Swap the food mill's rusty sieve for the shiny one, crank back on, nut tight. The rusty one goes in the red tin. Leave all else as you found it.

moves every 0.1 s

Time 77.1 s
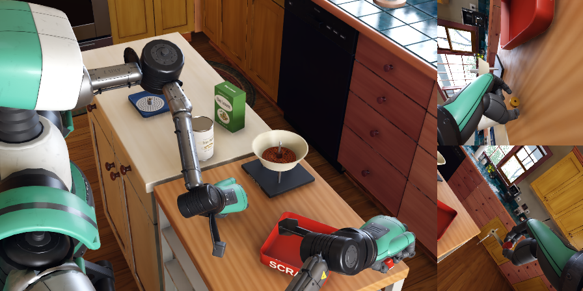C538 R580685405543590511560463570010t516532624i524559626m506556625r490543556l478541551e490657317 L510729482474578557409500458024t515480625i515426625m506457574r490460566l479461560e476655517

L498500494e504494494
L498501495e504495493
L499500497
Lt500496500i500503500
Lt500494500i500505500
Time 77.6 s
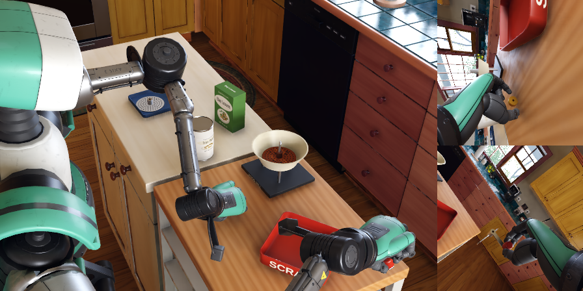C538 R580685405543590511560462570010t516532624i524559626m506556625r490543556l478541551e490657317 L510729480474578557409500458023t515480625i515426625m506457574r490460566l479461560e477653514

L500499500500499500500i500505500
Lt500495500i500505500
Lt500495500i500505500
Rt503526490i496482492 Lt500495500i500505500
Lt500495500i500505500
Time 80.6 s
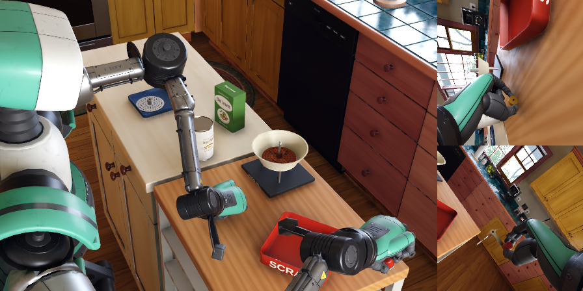C538 R580685405543590511560462570010t514532624i522559626m507556625r490543556l478541551e490657317 L510729480474578557410500457009t515471624i515437625m506457574r490459566l479461559e478649513

Lt502482494i503516494l501500497
Lm500500497r500500497
L499499500i502515495m500500497r500500497l501499498
Lm500500497l501499498
Lm500500497r500500497l500500498
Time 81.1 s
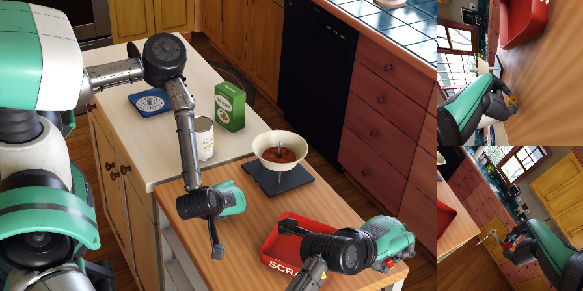C538 R580685405543590511560462570010t514532624i522559626m507556625r490543556l478541551e490657317 L510729480474578557409500457007t515469624i515438625m506456569r490460561l479460555e478649513

Lt501484495i503516495m500500497r500500497l500500498
L500499501
L500495501498500499500m500500497r500499497l500499498
L499491501494501498500
L499491502490502496500m500500497l500499498
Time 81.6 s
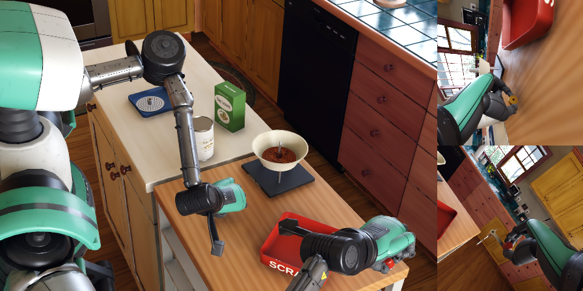C538 R580685405543590511560462570010t514532624i522559626m507556625r490543556l478541551e490657317 L510728481475580554409500458007t515469624i516438625m507456565r490459558l478459552e477648516

Rt502526490i499483493m499489494 L498494503486501494500
L498496503483501493500m500499498r500499499l500499499
L499497503483501493500
Rt504526490i496486494m499488494 L499497503483501493500
L498498503483501493500t503484495r500499499e472498528
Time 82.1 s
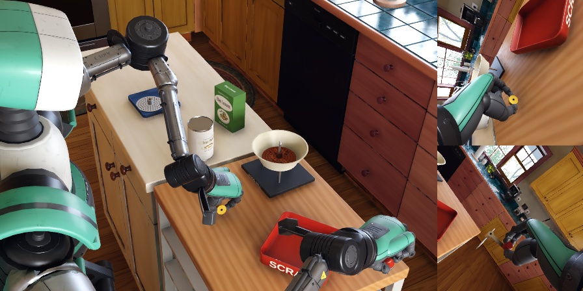C538 R580685405543590511560462570009t513532624i525557625m507557625r490543556l478541551e490657317 L510726481487594530408500460008t515469624i516438625m507455563r490458556l478458551e465647530

L498498504483501493500
L498498504483502493500
L498499504483501493500
Rt506526490i496485494 L498500503483501493500
L498500503483501494500
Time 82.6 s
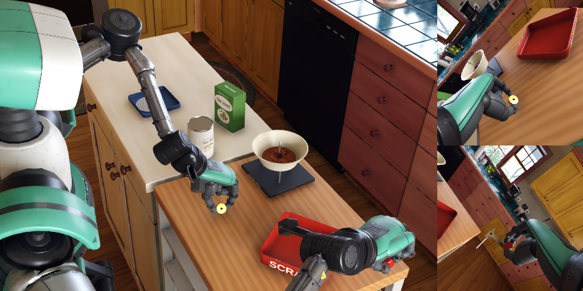C538 R580685405543590511560462570010t513532624i524557625m506557625r490543556l478541551e490657317 L510726482500600500407500462008t516469624i516438625m507455563r490457556l478458551e448649543

L498500503483501494500
L498500503483500493500
L498501504482500493500e463508512
L498502503482500493500e466507509
L498502503483500493500
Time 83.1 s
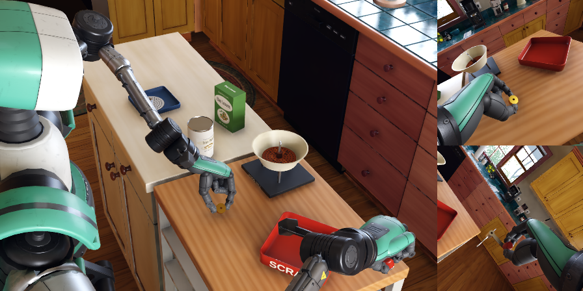C538 R580685405543590511560462570010t514532624i523558626m506557625r490543556l478541551e490657317 L509727483512594470407500463008t516469624i516438625m507455563r490457556l478458551e429653551

L498502503483500493500
L499503503483500493500
L499503502482501494500
L498503502482501494500
L498503503483500493500
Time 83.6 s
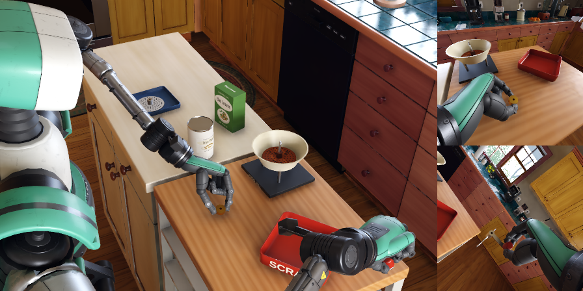C538 R580685405543590511560462570010t514532624i523558626m506557625r490543556l478541551e490657317 L509728483523578442407500464008t516469624i516438625m507455563r490457556l478458551e416657552

Rt506526490i497484493 L498504502484500494500
L498505501486500495500
L499506501490500497500
L499506501
L500504500
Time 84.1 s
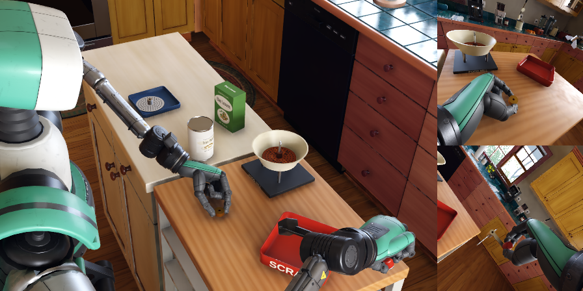C538 R580685405543590511560462570010t515532624i523558626m506556625r490543556l478541551e490657317 L509730483528563428407500463008t516469624i516438625m507455563r490457556l478458551e411662552

L500502500
hold
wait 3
L500501500
L500502500
L500502500
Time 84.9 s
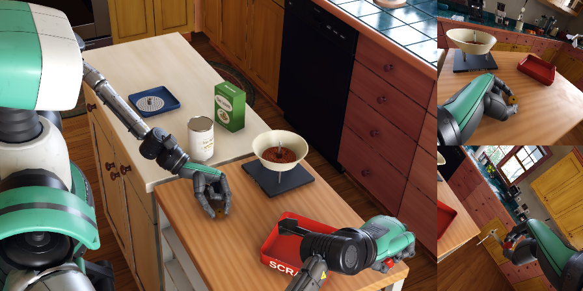C538 R580685405543590511560462570010t515532624i523558626m506556625r490543556l478541551e490657317 L509731484529564428407501463008t516469624i516438625m507455563r490457556l478458551e411662552

L500502500499500500500
hold
hold
hold
L500501499
L500500499t501488497i501512496
